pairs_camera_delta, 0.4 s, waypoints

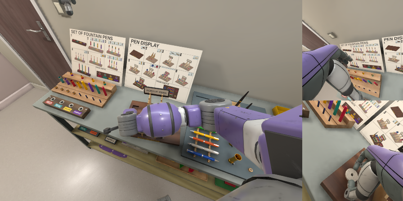R -111 121 631, -1 61 79, -14 -78 61, 16, tips 17 25 107, 18 68 108, 6 45 64, -10 43 57. L -226 -268 336, 0 64 77, 36 71 -60, 96, tips 15 12 123, 21 -106 124, 4 -106 125, -13 -107 122. Base. Head -21 50. Camera 590, 0 -64 -77

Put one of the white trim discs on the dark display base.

R: position x=+0 y=+5 z=+6 grip=-4 thumb thumb_x=-1 thumb_y=+2 thumb_z=-1 index index_x=+1 index_y=-4 index_z=-2 middle middle_x=+0 middle_y=+0 middle_z=+0 ring ring_x=+0 ring_y=+0 ring_z=+0 | L: position x=+0 y=+0 z=+0 rotation rx=+0.1 ry=+0.0 rz=+0.0 | base forward=+0 left=+0 turn_left=+0.0 | head pan=+0.1 tilt=-0.1
